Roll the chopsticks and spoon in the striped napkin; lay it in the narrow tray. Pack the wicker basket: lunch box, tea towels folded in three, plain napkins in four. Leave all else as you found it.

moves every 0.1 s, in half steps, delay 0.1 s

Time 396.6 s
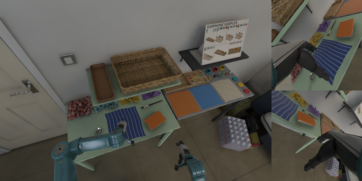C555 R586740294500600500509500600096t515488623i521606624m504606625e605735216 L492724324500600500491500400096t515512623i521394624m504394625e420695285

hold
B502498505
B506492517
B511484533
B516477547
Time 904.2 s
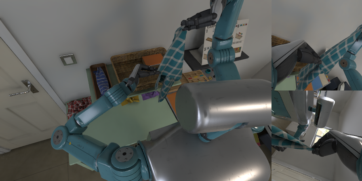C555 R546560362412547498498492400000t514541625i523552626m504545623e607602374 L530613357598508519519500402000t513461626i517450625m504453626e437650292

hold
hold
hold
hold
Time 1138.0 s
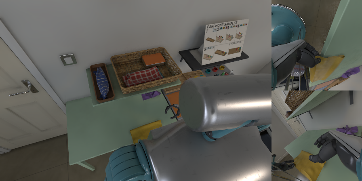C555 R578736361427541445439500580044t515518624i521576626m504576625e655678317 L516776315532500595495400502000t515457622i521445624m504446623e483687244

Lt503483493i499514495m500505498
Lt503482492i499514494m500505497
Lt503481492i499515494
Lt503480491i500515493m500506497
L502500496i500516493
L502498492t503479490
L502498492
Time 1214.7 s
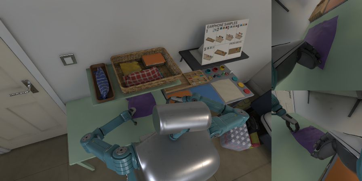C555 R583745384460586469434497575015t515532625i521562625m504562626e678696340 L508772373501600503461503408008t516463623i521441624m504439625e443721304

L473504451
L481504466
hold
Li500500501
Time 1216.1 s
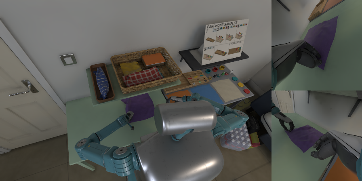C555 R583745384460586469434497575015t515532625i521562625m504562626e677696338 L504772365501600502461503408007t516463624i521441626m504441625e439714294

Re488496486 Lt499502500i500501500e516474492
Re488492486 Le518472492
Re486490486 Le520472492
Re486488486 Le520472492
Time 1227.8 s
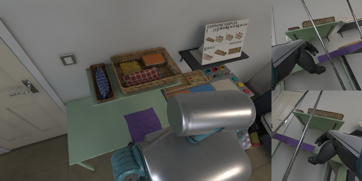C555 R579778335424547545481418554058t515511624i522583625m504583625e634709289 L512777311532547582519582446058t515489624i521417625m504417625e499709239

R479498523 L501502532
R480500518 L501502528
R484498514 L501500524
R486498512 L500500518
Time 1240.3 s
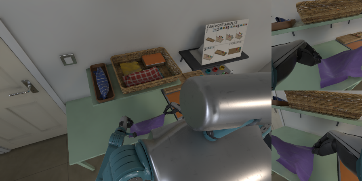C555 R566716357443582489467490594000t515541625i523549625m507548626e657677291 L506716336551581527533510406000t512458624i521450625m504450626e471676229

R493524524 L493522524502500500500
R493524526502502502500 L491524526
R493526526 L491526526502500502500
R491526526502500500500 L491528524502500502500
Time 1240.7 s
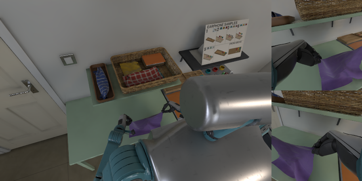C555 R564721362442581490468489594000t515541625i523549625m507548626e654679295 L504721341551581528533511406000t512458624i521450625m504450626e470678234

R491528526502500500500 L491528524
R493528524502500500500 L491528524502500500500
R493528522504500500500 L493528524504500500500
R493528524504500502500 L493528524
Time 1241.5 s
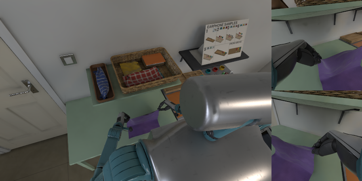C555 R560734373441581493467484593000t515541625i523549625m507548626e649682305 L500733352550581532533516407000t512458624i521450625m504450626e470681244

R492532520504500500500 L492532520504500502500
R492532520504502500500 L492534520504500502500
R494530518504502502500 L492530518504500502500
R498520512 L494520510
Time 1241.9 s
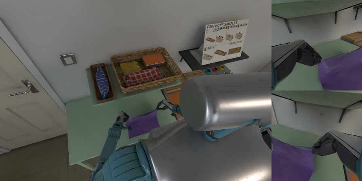C555 R559740377441580496468481593000t515541625i523549625m507548626e646683310 L499740356549580534532519407000t512458624i521451625m504450626e470682250

R500508506502500500500
L500500500
hold
hold
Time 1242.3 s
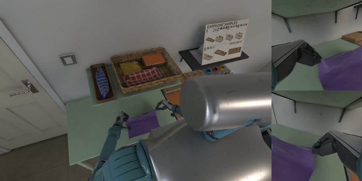C555 R559742378440580497468479593000t515541625i523549625m507548626e645683312 L498742357549580534532520407000t512458624i521451625m504450626e469683252

hold
hold
hold
R500510496504500502500 L500512498506500502500
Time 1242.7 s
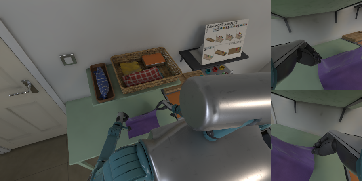C555 R559742378440580497468480593000t515541625i523549625m507548626e645683312 L498742357549580534532520407000t512458624i521451625m504450626e469683252

R500522494510500504500 L502522496510500504500
R500528492512500504500 L502528492512500504500
R502528490512500504500 L502528488512500504500
R502528486512500504500 L504530486512500504500
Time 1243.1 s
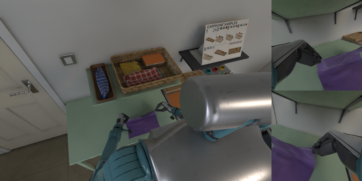C555 R559747377439579503469473591000t515541625i522549625m507548626e644683312 L498746356547579540532527409000t512458624i521451625m504451626e471683252

R502530484512500506500 L504530484512500504500
R504532480512500506500 L506532480512500506500
R507534474512500504500 L505534476512500506500
R509536466512500504500 L507536470514500504500
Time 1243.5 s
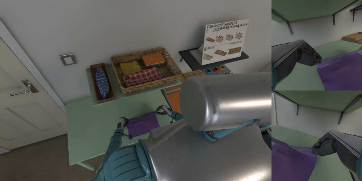C555 R559753374436576510470463588000t515541625i522549625m507548626e642684312 L499753353544576547530537412000t512458624i521451625m504451626e473684252

R509538462514500504500 L509536466514500504500
R509536462514500504500 L509536466512500506500
R509532462512500506500 L509532466512500506500
R511528466510500504500 L509528468510500504500
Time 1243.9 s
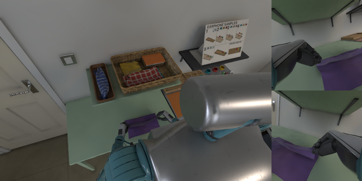C555 R561760366434573517471454584000t515541625i522549625m507548626e639686309 L501760346542573554529546416000t511458624i521451625m504451626e477686252

R509524468508498502500 L507526470508500502500
R509522470508498502500 L507522474508500502500
R507520472508500504500 L507520474508500504500
R507520474506500504500 L509518474506500504500
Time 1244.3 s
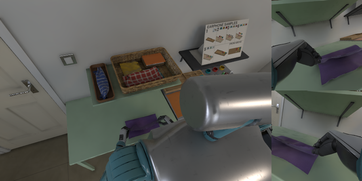C555 R563765359432570521472448580000t515541625i522549625m507548625e635687307 L502765340541570559528552420000t511458624i521451625m504451626e481687253

R507516474506500502500 L507516476506500502500
R504508484 L506510486
L502504496
hold
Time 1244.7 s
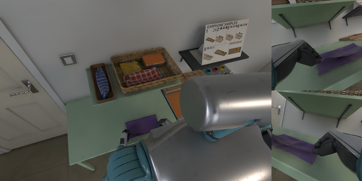C555 R564768355431568524472445579000t515541625i522548625m507548625e631688306 L504768336540568562527556421000t511458624i521451625m504451626e485688255

hold
R502500500
hold
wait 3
R502504496 L500504496
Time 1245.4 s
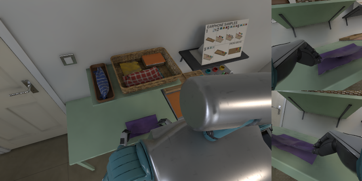C555 R564768355431568524472445579000t515541625i522548625m507548625e632688306 L504768336540568562527555421000t511458624i521451625m504451626e485688255

R504508492502500502500 L502506490502500502500
R504508490 L502508490
R504508490502500500500 L502508490502500500500
R504508490502500500500 L502508490502500500500
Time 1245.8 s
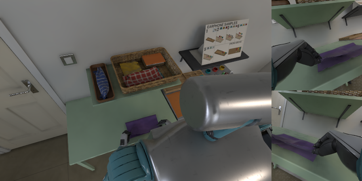C555 R565769354431568525473444578000t515541625i522548625m507547625e630688306 L504769334539568562527556422000t511458624i521451625m504451626e486688256

R504506492 L502508490
R502504494
hold
hold
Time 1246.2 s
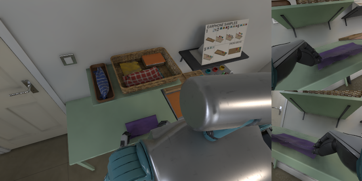C555 R565770352430567525473443578000t515541625i522548625m507547625e628689305 L504770333539567563527557422000t511458624i521451625m504451626e487689257

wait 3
R500500502t503524490i497486494m498493496 L500500500t506478491i498514494m501508496
R500500504t501515494i498493496m498496497 L500498502t505487495i499507496m501504497
R500498504t501500498i499506500m498507499 L498498504t504501499i499494500m500494499
Rt501501499i500503500m499505500 L498498504t503500500i498495500m500497499
R500498504t501494500i500508500m500510501 L498496504t503507501i499491501m499493500
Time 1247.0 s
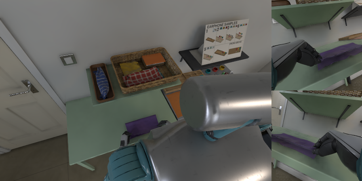C555 R565770352431567525473443578000t514541624i521551625m504549625e628689306 L504770333539567563527557422000t512458624i522450625m505448625e487689257

R498496504t501496500i500505500 L500496504t503505501i499494500
R498496504t501491500i499510499m500509500 L498498504t502509500i499490500m500492500
R498498502t500497500i500503500m500502500 L498498502t500502500i500498500m500498500
R500498504t500494500i500505500m500504500 L498498502t499505500i501495500m500495500
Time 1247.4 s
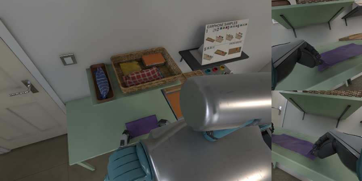C555 R565770353431567525473443578008t515536624i521559625m504559625e629689306 L504770334539567563527557422009t516465625i520441625m504441625e487689257

R500498504m500503500 L498498504t499503500i501499500m500498500
R498498504t500495500i500504500m500505500 Lt499505500i500496500m500495500
R498496502 L500496502
R500498498 L500498496t500502500
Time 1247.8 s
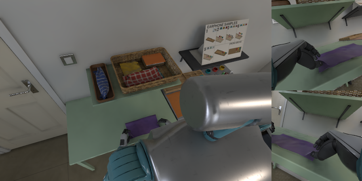C555 R565769354431568525473443578019t515530624i521564625m504564625e629689306 L504769334539567563527557422018t515470625i521437625m504437625e486689257

R504500490 L502498490i500499500
R506498488 L504498488
R508498488 L504498486
R506498486 L504500486
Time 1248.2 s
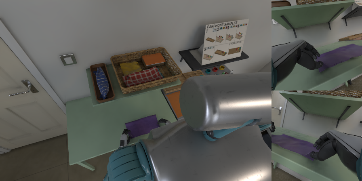C555 R566769352431567525473443578022t515528624i521565625m504566625e630688305 L504769333539567563527557422022t515471625i521435625m504435625e486688255

R506498486 L504500486
R508498486 L504498484
R510498486 L504498482
R510498484 L502498482
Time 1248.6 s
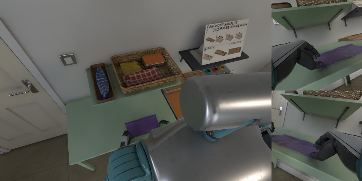C555 R567768350431568525473443578022t515528624i521565625m504566625e633688302 L505768330539567563527557422022t515471625i521435625m504435625e486688252

R510498484 L502496482
R512496484 L502496480
R512496484 L502498480
R508498492 L502498486
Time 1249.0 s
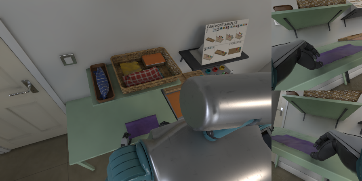C555 R569768346431567525473443578022t515528624i521565625m504566625e635687300 L505768326539567563527557422022t515471625i521435625m504435625e485687248

hold
hold
hold
R504492504496496500500 L496490508494504500500
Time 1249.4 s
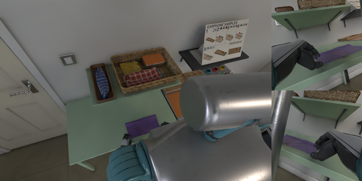C555 R570768345431567525473443578022t515528624i521565625m504566625e636687299 L505768324539567563527557422022t515471625i521435625m504435625e485687246

R506484510494494500500i500501500 L494480516488508498500m500501500
R508482512492492500500 L494476518486510498500
R508482512490490500500 L496478518486512498500t500499500i500501500
R508480514490490500500 L496482518486512498500
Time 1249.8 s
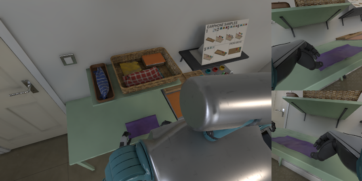C555 R571765347430569519469447579022t515528624i521566625m504566625e641685300 L504764327543572555523550417021t515471625i521435625m504435625e479685243

R506482514492492500500t500499500m500501500 L496488520486512500500m500501500
R506482514492492500500 L499494522484516508500i500501500
R506484512492490500500i500501500 L501498524482520516500t500499500i500499500
R508484512490490500500 L503498526480520520500i500501500m500501500
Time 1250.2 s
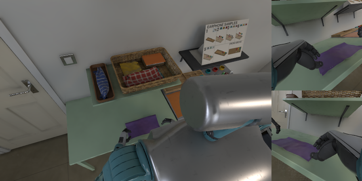C555 R573761349429569509464452580024t515527624i521566625m504566625e648682304 L504762331545579541512541409019t515470625i521436625m504436625e472682244

R506484514490492500500t500499500m500501500 L505500528481520522500t500499500i500502500m500501500
R506484512490492500500 L505500528481522522500t500496499
R506484512490490500500 L505502526480522520500t500499500m500501500
R506486514490490500500 L505504524480522520500t500497499i500501499
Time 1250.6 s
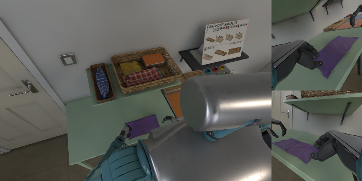C555 R574758351428570500459458581025t515527624i521567625m504567625e653679310 L505763336536590523491528404016t515468624i521438625m504437625e465680251

R504486514490490498500i500501500 L507504522481520522500t500501500i500501500
R504486512490490498500 L504506518487520524500
R504486512492492500500t500499500m500501500 L506510514493520524500t500501501m500501500
R506486512492492500500 L506514512497520524500t500498500
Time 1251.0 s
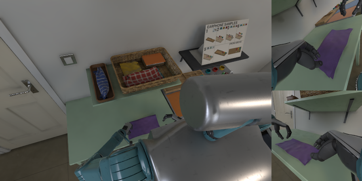C555 R575755354429570489452464580026t515527624i521568625m504567625e657675317 L505764339522597508474514405015t515468624i521439625m504438625e459677262

R506486512490490500500 L506516512497520524500t500499500
R504488512490490500500 L506518508497520524500
R504488514490490500500t500499500i500501500 L506516506497518522500t500501500
R504488512490492500500 L502514504498512514500
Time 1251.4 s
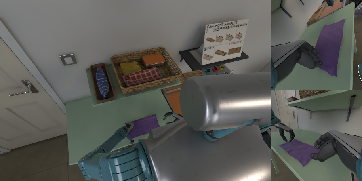C555 R576752356430569480447469579027t515526624i521568625m504568625e659671324 L506768341506600503458505409014t515467624i521439625m504439625e460678270

R504488512490492500500m500501500 L500512502
R502488510490490500500 L500510500
R504490512490490498500t500499500i500501500 L502510498
R502490512490490498500 L502508498
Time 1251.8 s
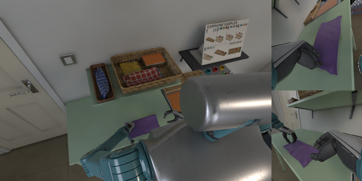C555 R577749358432567470442475577029t515525624i521569625m504569625e659668330 L506771342501600503455503411014t515468624i521439625m504439625e461678273

R502490512490492500500 L500506500
R502494508
R502498502498498500500 L500502500
hold
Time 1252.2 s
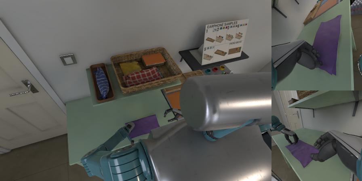C555 R578748359433565464438480576030t515524624i521570625m504569625e658665336 L506772342502600503455503411014t515468624i521439625m504439625e462679273

hold
L502502496498498500500
L504502490498496500500
L506502488500496500500
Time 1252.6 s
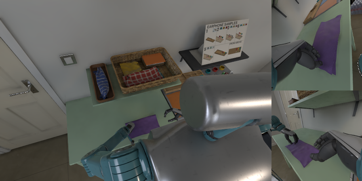C555 R578748359434565464438480576030t515524624i521570625m504569625e658665336 L506772341501600502456502410014t515467624i521439625m504439625e462679273

L506502488502496500500
L506502488500496500500
L506502488500496500500t500501501
L506502488500496500500
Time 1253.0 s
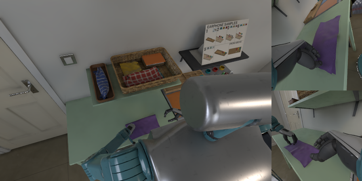C555 R578748359434565464438480576030t515524624i521570625m504569625e658665336 L507772338501600502458502409013t515467624i521439625m504439625e464680269

L506502486500496500500
Lt501503501
hold
hold
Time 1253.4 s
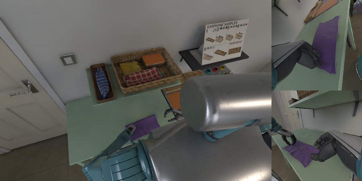C555 R578748359434565464438480576030t515524624i521570625m504569625e658665336 L508772337501600502460502408013t514467624i521439625m504439625e465681266

L502502494500498500500
L506502488500496500500t502504500
L506502484500496500500
L506502484500496500500
L506502486500494500500
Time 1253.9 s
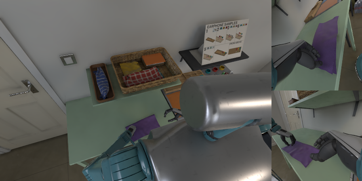C555 R578748359434565464438480576030t515524624i521570625m504569625e658665336 L509772334501600502462502408015t515468624i521439625m504439625e466682263

L506502486
L506502486500496500500
L506502486502496500500t500501501
L506502486502494500500
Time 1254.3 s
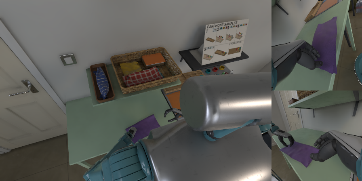C555 R578748359434565464438480576030t515524624i521570625m504569625e658665336 L510772332501600502465502406015t516469624i521439625m504439625e468683259

L506502486t500501501
L506502486500496500500
L506502486500496500500
L506502486500494500500
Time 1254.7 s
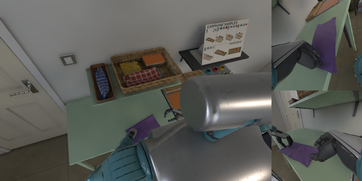C555 R578748359434565464438480576030t515524624i521570625m504569625e658665336 L511771329501600503468503405014t515468625i521439625m504439625e470683255

L506502486
L508502484500496500500
L506504486500496500500
hold
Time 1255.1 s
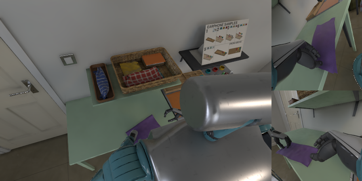C555 R578748359434565464438480576030t515524624i521570625m504569625e658665336 L513771326501600502471503404014t515468625i521439625m504439625e472684251

Lt501502500
L500502498
hold
hold
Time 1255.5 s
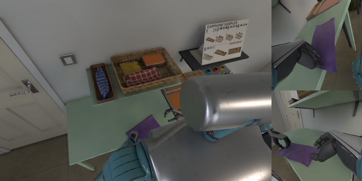C555 R578748359434565464438480576030t515524624i521570625m504569625e658665336 L513772325501600502472503404014t515468624i521439625m504439625e473684250

hold
L502502498500498500500
L504502494
L504502492500498500500
L504502494500498500500t500502500
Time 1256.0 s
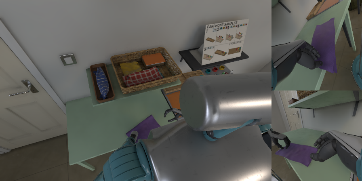C555 R578748359434565464438480576030t515524624i521570625m504569625e658665336 L513772324501600502473502404014t515468624i521439625m504439625e474684249

L502502496500498500500
L502502498
hold
hold
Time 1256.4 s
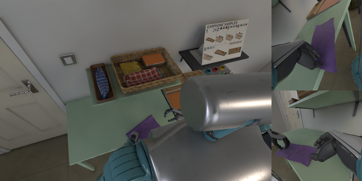C555 R578748359434565464438480576030t515524624i521570625m504569625e658665336 L514772323501600502474502403015t515468624i521439625m504439625e475684248

L500494500500500496500t500501501
L498486500500500492500t501496499i500503499m500502499
L496482502500500490500t501493498i500504499
L496484500498498490500t500501500i500499500m500499500
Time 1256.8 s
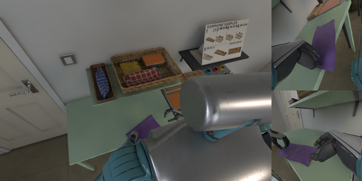C555 R578748359434565464438480576030t515524624i521570625m504569625e658665336 L514770323504600502474503403012t515467624i521440625m504440625e473683248

L498488500496490484500t499503501
L496492500496482480500t499505501i500496501m500497501
L494492498493476478500
L494492494493474476500i500498500
